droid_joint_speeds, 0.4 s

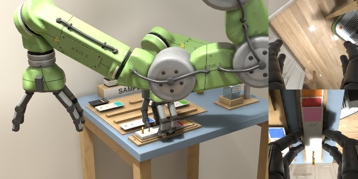R joints -39 -34 73 68 129 136 12, 345 20 868, 0 0 -100, -91 40 0, 42, tips 18 -29 146, 18 29 147, -18 29 147, -18 -29 147. L joints 26 -24 89 54 115 159 121, 442 350 987, 6 -6 -100, -83 -56 -2, 126, tips 18 74 147, 18 -74 147, -18 -74 147, -18 74 147. Torso joints 729. Base. Camera -223 914 1368, 56 -76 -34, -81 -58 -3

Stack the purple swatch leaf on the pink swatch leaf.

[0.16, -0.15, 0.35, -0.06, -0.20, 0.27, -0.36, 0.66, 0.000, -0.003, 0.000, 0.000, 0.000, 0.000, 0.000, 0.000, 0.000, 0.000, -0.005, 0.000, 0.00, 0.00, 0.00, 0.00, 0.00, 0.00, 0.00, 0.00, 0.000, 0.000, 0.000, 0.000, 0.000, 0.000, 0.000, 0.000, 0.000, 0.000, 0.000, 0.000, 0.000, 0.000, 0.000, 0.000]
